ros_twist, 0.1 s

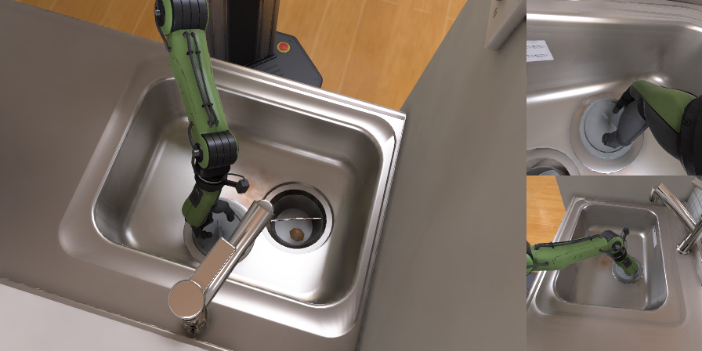R 559 -391 39, 28 29 -92, 13 -96 -26, 29, tips 15 15 124, 15 74 125, 6 43 74, -10 41 66. Camera 859 -511 1134, -31 23 -92, 47 88 6

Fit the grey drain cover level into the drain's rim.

twist: {linear: {x: 0.005, y: 0.004, z: -0.024}, angular: {x: 0.00, y: 0.00, z: 0.00}}
gripper: {position: 0.018}
thumb: {thumb_x: -0.002, thumb_y: 0.016, thumb_z: 0.002}
index: {index_x: 0.000, index_y: 0.040, index_z: 0.000}
middle: {middle_x: 0.000, middle_y: 0.000, middle_z: 0.000}
ring: {ring_x: 0.000, ring_y: 0.000, ring_z: 0.000}
